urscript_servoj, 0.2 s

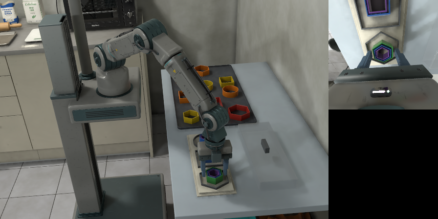R joints 58 56 9 78 -10 47 44, 428 -495 44, 0 -1 -100, 100 0 0, 64. Torso joints 551. Base. Camera 255 -1524 949, 1 85 -52, 100 -5 -6
servoj([1.0204, 0.9836, 0.1515, 1.3555, -0.1831, 0.8130, 0.7604])
rq_move(106)
set_torso([0.551])
set_base([0.000, 0.000, 0.0000])

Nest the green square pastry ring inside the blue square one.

servoj([1.0102, 0.9147, 0.1516, 1.4228, -0.1746, 0.8155, 0.7730])
set_base([0.000, 0.000, -0.0002])
